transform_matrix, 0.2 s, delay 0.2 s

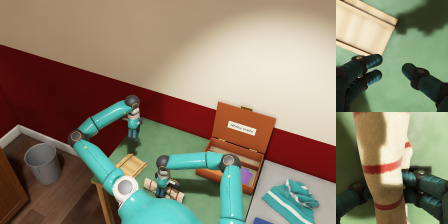R 309 172 11, -1 0 -100, -100 -8 1, 9, tips 0 -16 129, 12 9 130, -12 10 130. L 436 422 175, 1 0 -100, 97 26 1, 25, tips 0 21 145, 12 -20 146, -12 -21 146. Base. Camera -437 -284 1336, 65 38 -66, 51 -86 0
right matrix: 0.075 -0.997 -0.007 0.309 -0.997 -0.075 0.000 0.172 0.000 0.007 -1.000 0.011; gripper: 0.009; thumb: 0.000 -0.016 0.129; index: 0.012 0.009 0.130; middle: -0.012 0.010 0.130
left matrix: -0.259 0.966 0.008 0.436 0.966 0.260 -0.004 0.422 -0.006 0.007 -1.000 0.175; gripper: 0.025; thumb: 0.000 0.021 0.145; index: 0.012 -0.020 0.146; middle: -0.012 -0.021 0.146
base: 0.000 0.000 0.000

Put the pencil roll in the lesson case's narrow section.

right matrix: 0.075 -0.997 -0.007 0.309 -0.997 -0.075 -0.001 0.172 0.000 0.007 -1.000 0.026; gripper: 0.000; thumb: 0.000 -0.012 0.127; index: 0.012 0.006 0.129; middle: -0.012 0.007 0.128
left matrix: -0.260 0.966 0.008 0.436 0.966 0.260 -0.004 0.422 -0.006 0.007 -1.000 0.175; thumb: 0.000 0.022 0.145; index: 0.012 -0.021 0.146
